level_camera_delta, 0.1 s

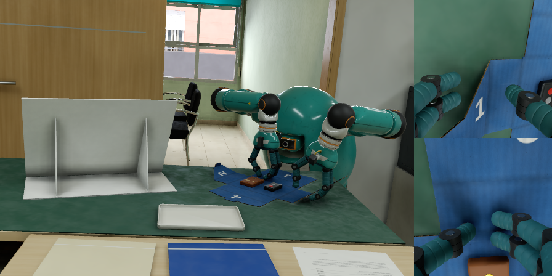R 214 430 1449, 0 100 -1, 79 -1 -61, 15, tips 0 -16 143, 12 17 145, -12 15 145. L 307 402 1234, -25 95 20, -75 -32 58, 45, tips 0 32 145, 12 -31 147, -12 -30 147. Base. Camera 447, 1 21 98, 100 -6 0

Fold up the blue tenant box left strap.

R498511501501500501508t500496502i500503502m500504502 L482515513501500501499t500501500i500500500m500500500
